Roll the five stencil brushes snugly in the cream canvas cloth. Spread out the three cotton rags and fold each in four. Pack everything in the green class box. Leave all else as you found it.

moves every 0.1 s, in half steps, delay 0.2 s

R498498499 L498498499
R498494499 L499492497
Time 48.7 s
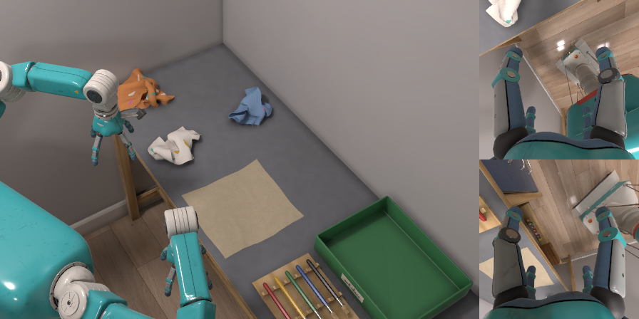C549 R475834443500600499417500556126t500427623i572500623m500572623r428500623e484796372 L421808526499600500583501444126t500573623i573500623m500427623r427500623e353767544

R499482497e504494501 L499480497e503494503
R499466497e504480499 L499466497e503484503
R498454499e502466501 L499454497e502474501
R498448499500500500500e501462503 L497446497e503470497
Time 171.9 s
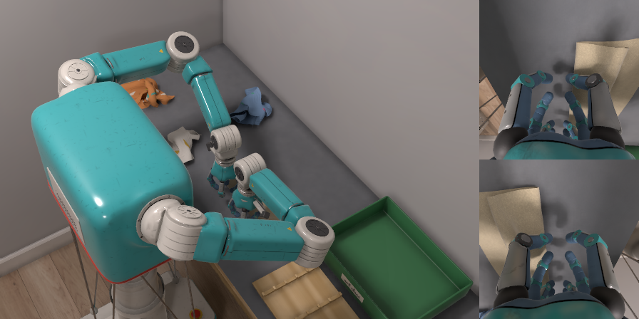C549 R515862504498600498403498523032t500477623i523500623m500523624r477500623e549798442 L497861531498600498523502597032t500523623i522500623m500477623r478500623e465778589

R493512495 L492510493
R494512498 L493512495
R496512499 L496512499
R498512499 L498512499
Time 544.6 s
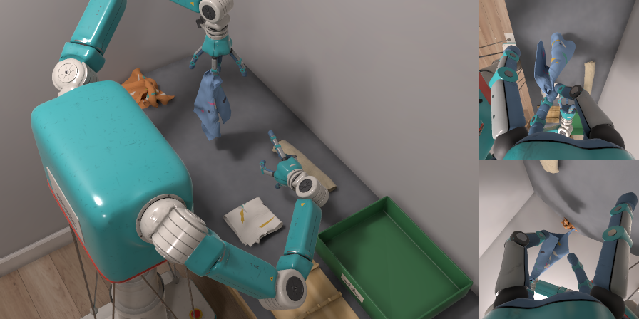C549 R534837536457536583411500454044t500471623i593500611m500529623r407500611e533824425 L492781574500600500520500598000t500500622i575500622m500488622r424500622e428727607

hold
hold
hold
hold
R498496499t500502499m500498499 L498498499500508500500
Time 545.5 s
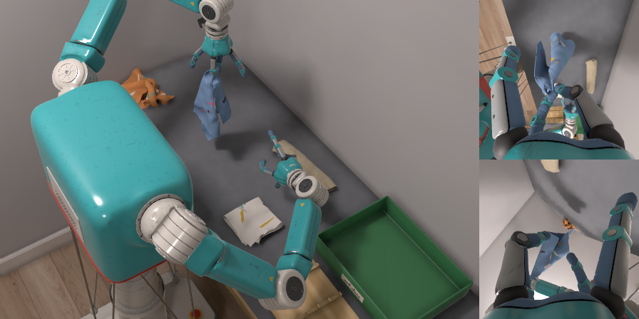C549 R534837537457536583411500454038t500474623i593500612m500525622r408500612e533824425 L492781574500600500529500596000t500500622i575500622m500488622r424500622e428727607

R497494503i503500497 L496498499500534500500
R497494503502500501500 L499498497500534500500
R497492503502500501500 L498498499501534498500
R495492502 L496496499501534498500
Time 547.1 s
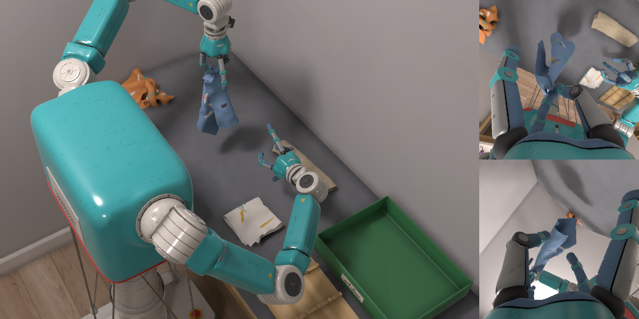C549 R532833541453528583413500451040t500473624i596500609m500527623r408500612e532826429 L491781573500600500596500528000t500500622i575500622m500489622r424500622e429733610

R495492502504498501500 L499496497500532500500
R497492503504498501500 L499496497500534500500
R496490505 L498498499500534500500
R496492505502500501500 L498498499501532498500
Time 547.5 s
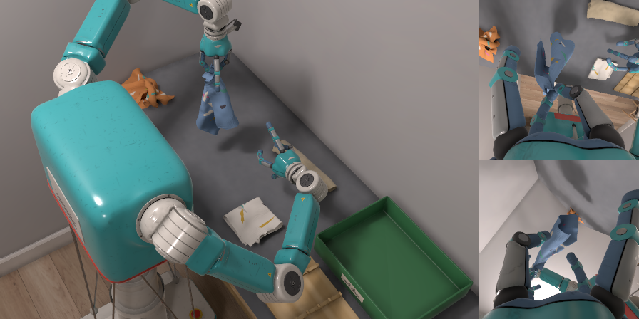C549 R532831542452526584413500450040t500473624i596500609m500527623r408500612e532826430 L491781573500600500600500503000t500500622i575500622m500489622r424500622e429734610

R494492504503498503500 L498498499501532498500t500487491
R496492505 L498496499500534500500m500519487
R496492505502498501500 L498496499502534501500t500501502i521500487m500499502r480500487e501498498
R496490505504498501500 L498498499502534501500t500504502m500501502
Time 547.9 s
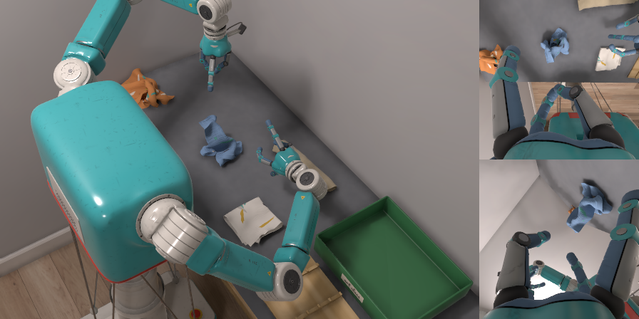C549 R531830543451524584414500449040t500473624i596500609m500527623r408500612e532826431 L491781573500600500598500478000t500498621i575500622m500491621r424500622e430736611

R495490502 L499498497500532500500
R497492503502500501500 L498498499500532500500t500502500m500505500r493500494
R496492505502500501500 L498498499500534500500m500505500
R497492503504498501500 L498496499500528500500i501500499m500506500
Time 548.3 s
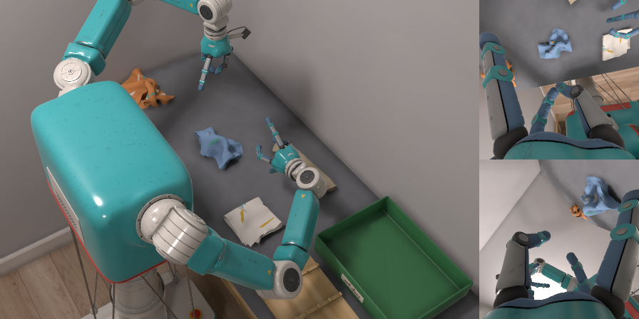C549 R530828544450522584414500448040t500473624i596500609m500527623r408500612e531826433 L491781573500600500589500455000t500502624i595500610m500490623r406500610e430736611

Lt500496498m500506497
Lt500491494i498500502m500513491r502500502
L498498499500500500500t500496497i496500503m500505496r503500503
Rt500498500m500502500 Lt500496498m500505497r503500503
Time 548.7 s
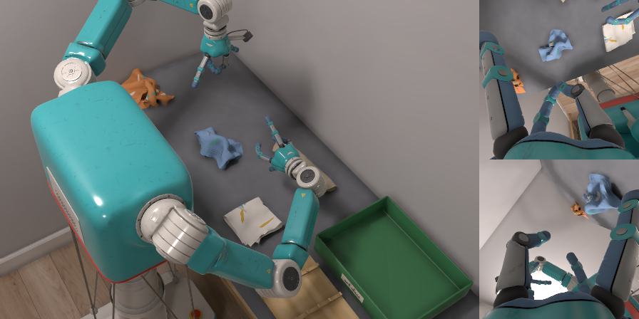C549 R530828545449520584415500448040t500473624i596500609m500527623r408500612e531827434 L491781573500600500581500441000t500503624i595500610m500494624r404500608e430737611

R498498499497500497500t500490500m500510500 L497502501500496500500t500503500i499500501m500499499r502500501
R497498501493500495500 L498506506500492500500t500517502i503500498m500485501r499500499
R497496503488500492500 L499514510500488500500t500527501i504500496m500473501r497500498
R496496505483500488500 L499520515500482500500t500524500m500473501
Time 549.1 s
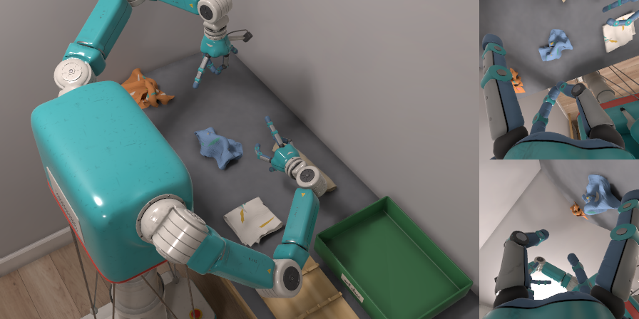C549 R530828545449522583415501448050t500468624i596500609m500531623r408500612e531826434 L491781574500600500582500443000t500505623i593500612m500493623r407500611e430737612

R495496507477500486500 L497526520500478500500t500519498i503500497
R494498506474498485500 L497530522500474500500i502500498m500490499
R494498506472498482500 L496536524500472500500i502500498
R493498508472498482500 L497536527501470498500t500502500
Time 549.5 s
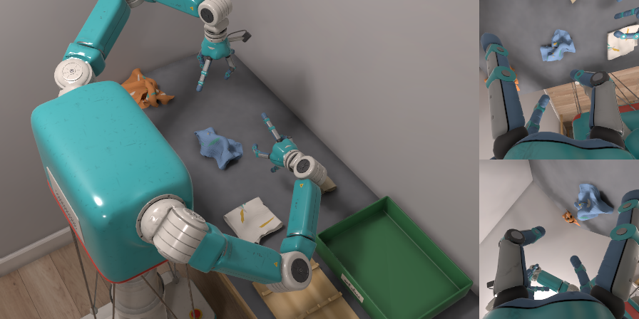C549 R530828546452538579415501448059t500463624i596500609m500536623r408500612e537820435 L491787578500600500589500455054t500533623i593500611m500466624r404500609e429739613

R495498509472500482500 L497536527501470498500i502500498
R495498509470500481500 L497538527500470500500i502500498
R495498509470500481500 L497538527500470500500i504500496
R495498509470500481500 L498538529500470500500
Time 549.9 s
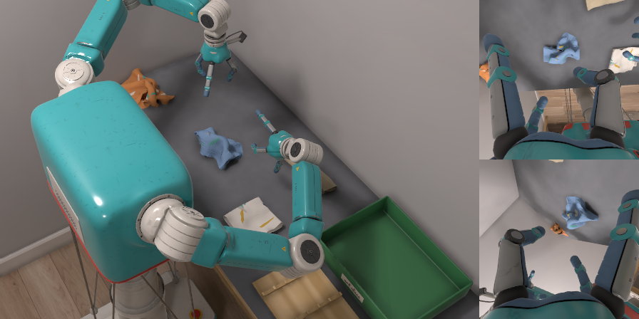C549 R529829547458559569415501447060t500463624i596500609m500537623r408500612e543810440 L490795583500600500597500475060t500537623i592500612m500463623r404500609e426743615

R493498508472498482500 L497538527500470500500
R493498508472498482500 L498538525500470500500
R494498506470498481500 L498540525500470500500
R495498509471500479500 L500540525500470500500
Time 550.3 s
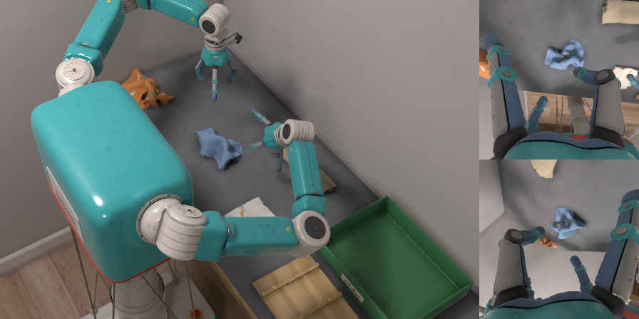C549 R529829549466577554416500446060t500463624i596500609m500537623r408500612e546800448 L490804589500600500600500498060t500537623i592500612m500463623r404500609e424747617

R495500509473500480500 L500542525500470500500
R493500508472498482500 L500542523501470498500
R493498508470498481500 L501542522501470498500e499516504
R493498508470500481500 L501542522500470500500e501514503
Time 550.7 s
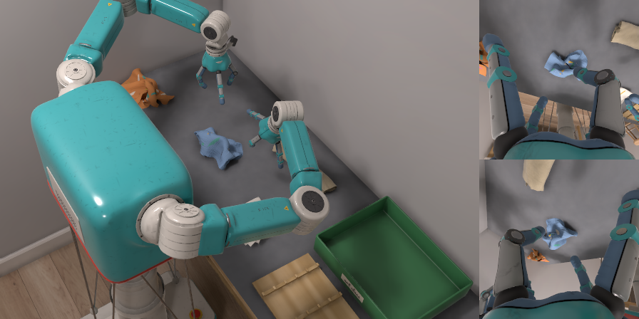C549 R529830550478591536416501446060t500463624i596500609m500537623r408500612e546790459 L490814595500600500598500521061t500537623i592500612m500463623r404500609e423751619

R495500507472500482500 L499540521500470500500
R495500507474500483500 L499538521500472500500
R495498507478500484500 L500532517500478500500
R495498507481498487500 L499526515500482500500
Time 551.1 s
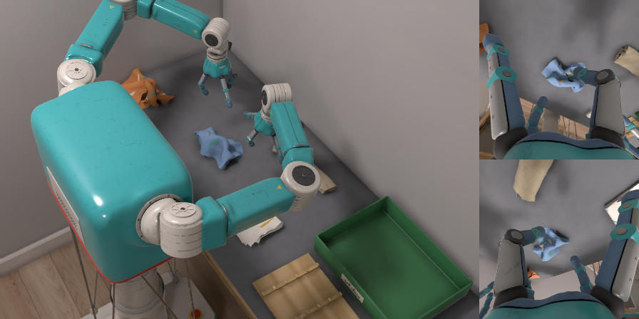C549 R529830552490598515416500446060t500463624i596500609m500537623r408500612e542782471 L491823600500600500591500542061t500537623i592500612m500463623r404500609e423755620

R497500503484498490500 L499518510500486500500
R496500501490500492500 L498512506500490500500
R497498501495500496500 L499506502500494500500
hold
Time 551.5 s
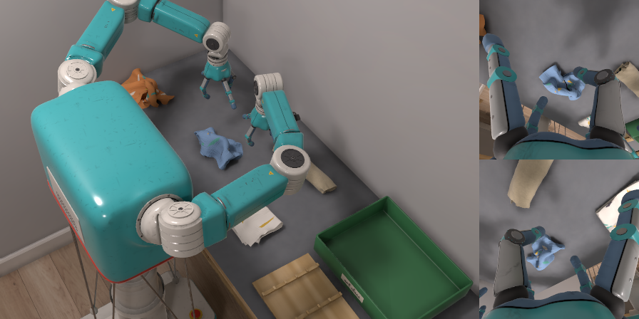C549 R528830553499600502416500445060t500463624i596500609m500537623r408500612e536778480 L491829603500600500585500553061t500537623i592500612m500463623r404500609e423758620

hold
L498496499
Rt500503500m500497500 Lt500498500m500502500
R499498497502500501500t500506500m500495500 L496498499501504498500t500489500m500511500
R500498494504500501500m500495500 L495500496501510498500t500488500m500512500
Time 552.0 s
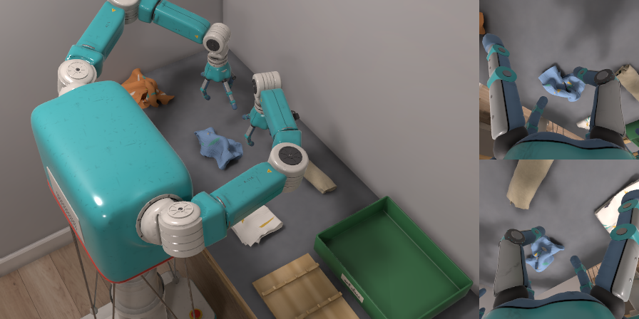C549 R528830553500600500416500445060t500463624i596500609m500537623r408500612e535777481 L491830603500600500584500555060t500537623i592500612m500463623r404500609e423758620

R503498492505500504500t500505500m500495500 L492504493500518500500t500489500m500512500
R503498491509500505500t500504499m500496499 L488506492500524500500t500496499i504500497m500507498
R504498489511500506500t500508497i498500502m500490497r498500498 L486510491500528500500t500499500i504500496m500502500
R505498487512500508500t500502500i501500500m500498500r496500496 L484510490500532500500t500496499i503500497m500505499
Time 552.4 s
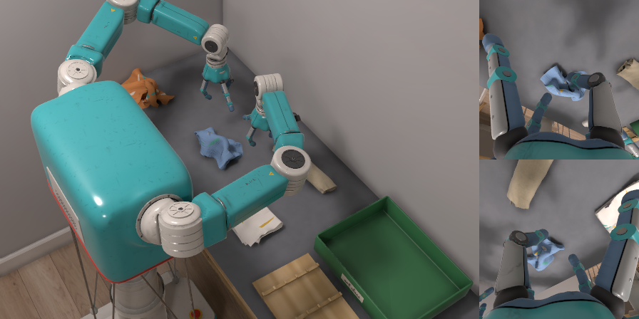C549 R529830552498600503416500445047t500470624i596500609m500531623r408500612e537778479 L490831602500600500589500546036t500524623i592500612m500475623r404500609e422759620

R505500485514500509500t500498501 L484510490500534500500t500491497i499500500m500512496r502500502
R506500483514500509500 L484510490502534501500t500499500i501500499m500501500r500500499
R506500483515500512500t500498500 L485512488502534501500
R506498483517500512500 L485512488500534500500t500504502
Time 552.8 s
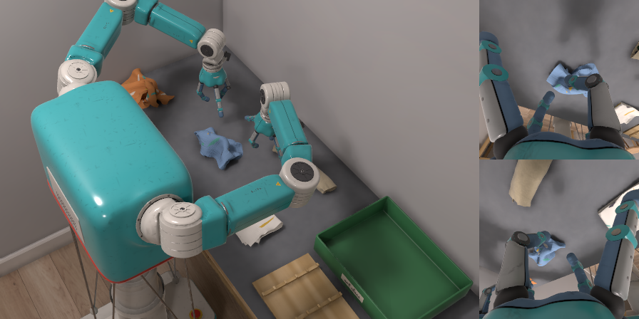C549 R530831549492599513416500445042t500472623i596500609m500527623r408500612e541781473 L487833601500600500597500524022t500518621i594500610m500483621r405500609e420760621

R507498481518500510500 L484512490500534500500i501500499m500497501r497500497
R507500481516500510500 L484512490501534498500m500498501r497500497
R507500481515500512500e511532455 L484512490501534498500e493500502
R507500481517500512500 L484514490500534500500
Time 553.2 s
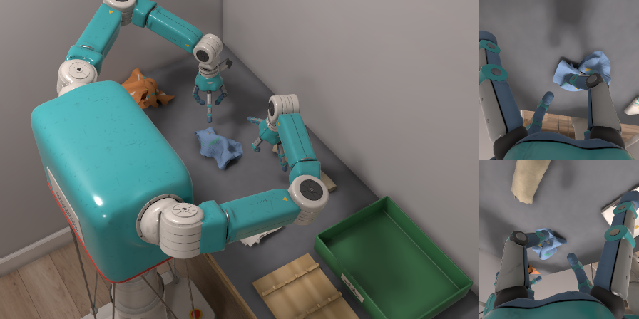C549 R531831546484596525416501445043t500471623i595500610m500528623r408500612e546785463 L484837598500600500600500498031t500522623i596500609m500478623r407500611e419761621

R507500481518500510500 L484514490500534500500
R506500483518500510500 L485516488500534500500
R506500483515500512500 L486516491500534500500
R508502482515500512500 L486518491500534500500
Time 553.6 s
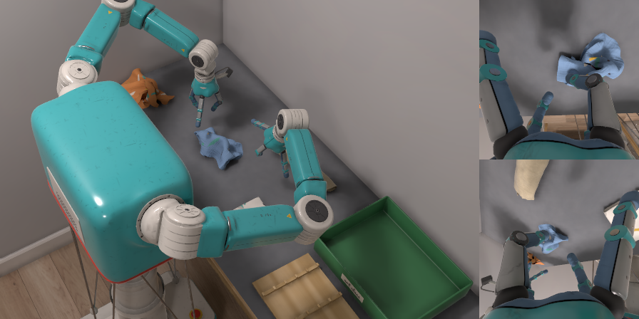C549 R532832543477590536416501445043t500471623i595500610m500528623r408500612e548791453 L481840596500600500596500473032t500522623i596500608m500477623r407500612e418762622

R508500482518500510500 L486518491500534500500
R506500483518500510500 L486520491500534500500
R506500483515500512500 L486520491500534500500
R506502483515500512500 L486520491500534500500
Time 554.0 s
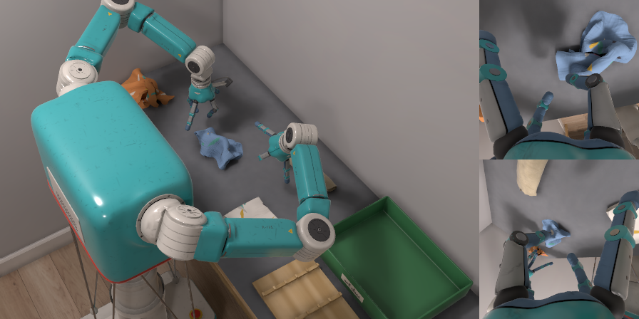C549 R534833539470583547416501445043t500471623i595500610m500528623r408500612e549797444 L478845595500600500586500449032t500522623i596500608m500477623r407500612e417764622

R507502486514502509500 L486520491501534498500
R505500487513500506500 L486522491501534498500
R504498489511500506500 L487520494500530500500
R501500490509500505500 L490516492500526500500e504500499
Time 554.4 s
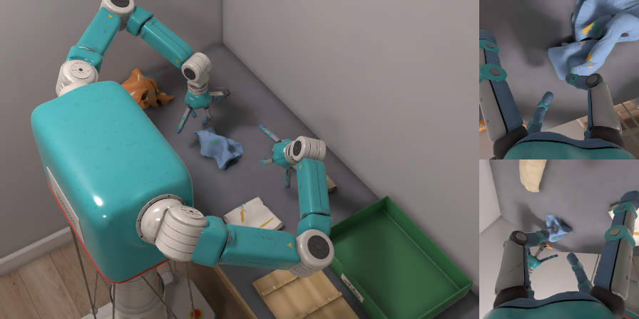C549 R535833536464574556416500445043t500471623i595500610m500528623r408500612e547803435 L475850593500600500568500427032t500522623i596500608m500477623r407500612e416767623

R501500492507500505500 L492510493502520501500e504498499
R502498494505500504500 L495506496502514501500
hold
hold
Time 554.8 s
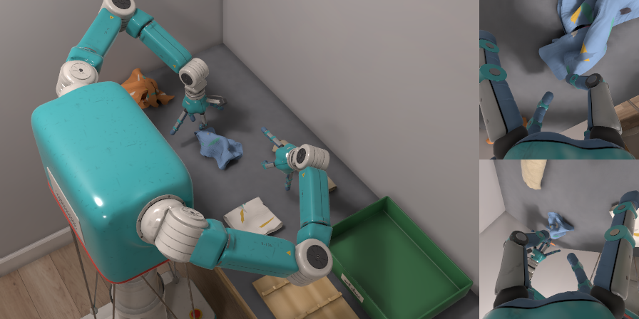C549 R536834534461570560416500445043t500471623i595500610m500528623r408500612e547805432 L473853592500600500556500417032t500522623i596500608m500477623r407500612e416768622

hold
L500506500497500497500
L503514499495500496500
L503518499495500496500
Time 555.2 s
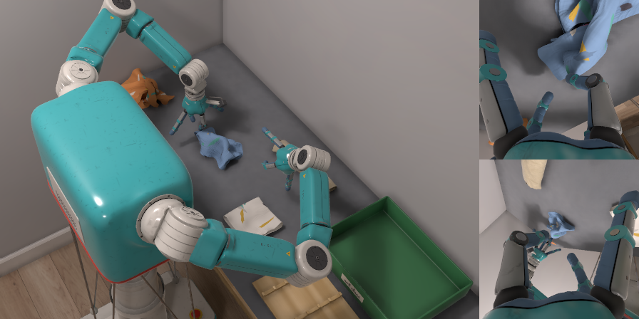C549 R536834534461570560416500445043t500471623i595500610m500528623r408500612e547805432 L473854592500600500555500416032t500522623i596500608m500477623r407500612e417768622

L504520499495500496500
L504522499495500496500
L502522501495500496500
L502520501
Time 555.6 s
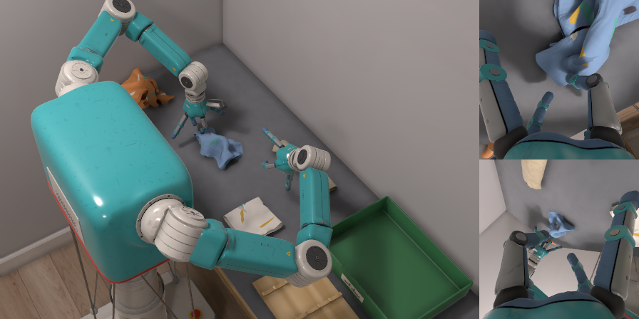C549 R536834534461570560416500445043t500471623i595500610m500528623r408500612e547805432 L475859592503600496555495417032t500522623i596500608m500477623r407500612e416771623

L500520500498500499500
L499522497498500499500
L500522500
L500518500
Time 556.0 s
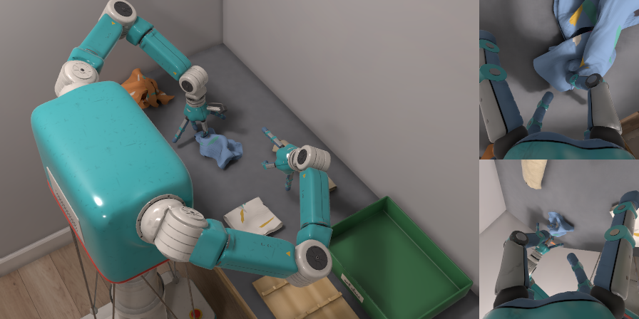C549 R536834534461570560416500445043t500471623i595500610m500528623r408500612e547805432 L475864592504600493555492417032t500522623i596500608m500477623r407500612e416774622

L499512497
L499506497
Lt500501500
L498502499
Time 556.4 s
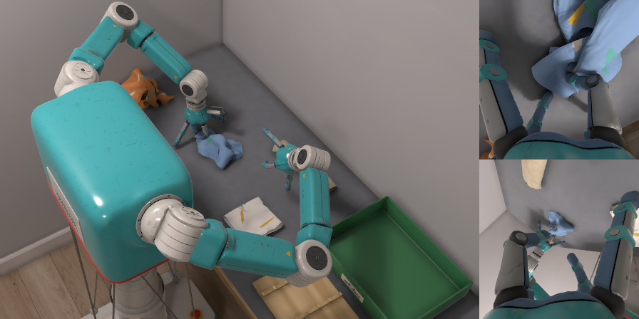C549 R536834534461570560416500445043t500471623i595500610m500528623r408500612e547805432 L475867592504600493555492417031t500522623i596500608m500477623r407500612e417777622

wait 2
Lt500501501
Lt500496501m500504501
L499502497
Lt500495500m500504500
L501502498t500494500m500505500
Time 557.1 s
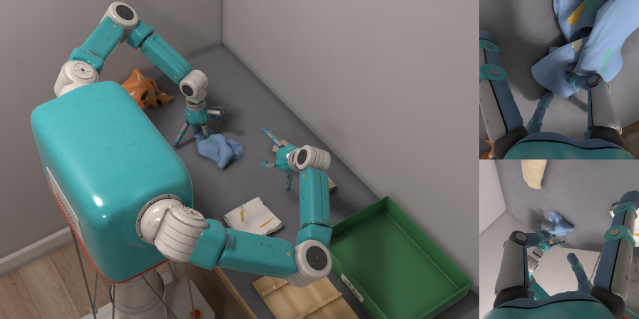C549 R536834534461570560416500445043t500471623i595500610m500528623r408500612e547805432 L475867592504600493555492417030t500522623i596500608m500478623r407500612e417777622

L501502498t500494500m500505500
Lt500494499m500505500
L498502499t500500499m500505500
Lm500505500
